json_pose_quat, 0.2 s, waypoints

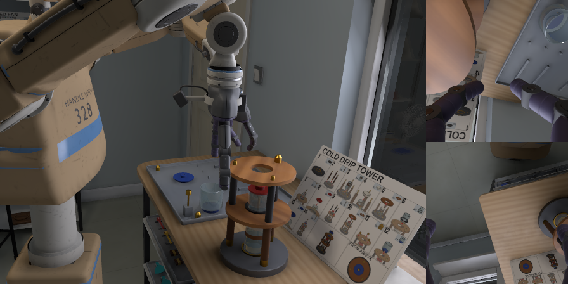R 365 -185 410, 0 0 -100, 0 100 0, 126, tips 0 -74 146, 0 74 147. L 490 230 304, 29 22 -93, -63 77 -1, 28, tips 0 22 146, 0 -22 146. Base. Camera 274 -857 687, 11 94 -33, 99 -10 5
{"right": {"position": [0.365, -0.185, 0.410], "rotation": [0.001, 0.000, -1.000, 0.000], "gripper": 0.126, "thumb": [0.000, -0.074, 0.146], "index": [0.000, 0.074, 0.147]}, "left": {"position": [0.490, 0.230, 0.304], "rotation": [0.179, -0.331, 0.925, 0.056], "gripper": 0.028, "thumb": [0.000, 0.022, 0.146], "index": [0.000, -0.022, 0.146]}, "base": [0.000, 0.000, 0.000]}

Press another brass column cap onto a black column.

{"right": {"position": [0.366, -0.184, 0.410], "rotation": [0.000, 0.000, -1.000, 0.000]}, "left": {"position": [0.459, 0.254, 0.272], "rotation": [0.160, -0.456, 0.872, 0.083], "index": [0.000, -0.022, 0.147]}}
